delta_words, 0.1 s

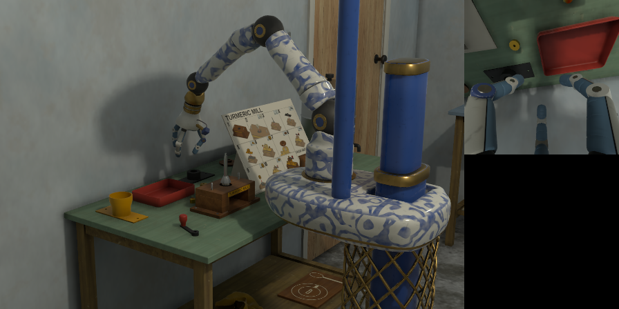R -171 595 2289, -22 95 20, -96 -17 -23, 67, tips 0 -41 147, 36 21 146, -36 21 147. Base. Camera 750, 0 26 97, 100 0 0

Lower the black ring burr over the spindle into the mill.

R right 10 down 16 away 49 cw 1 tipright 4 open 1t500499500i500500500m500500500 B500500500
